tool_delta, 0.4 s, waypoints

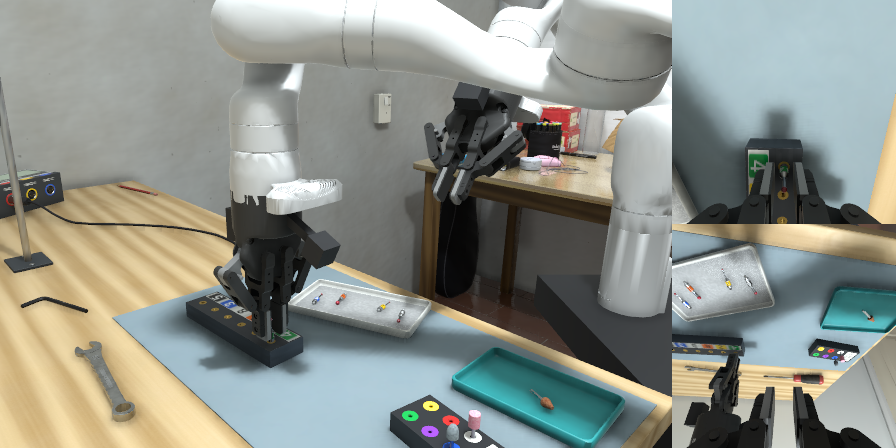R 142 139 630, -41 76 -50, 77 0 -64, 15. L -73 277 551, 0 100 0, -68 0 -73, 15. Camera 333, 0 29 96, 100 0 0

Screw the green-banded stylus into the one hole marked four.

R500500500500500500500 L500500500500500500485
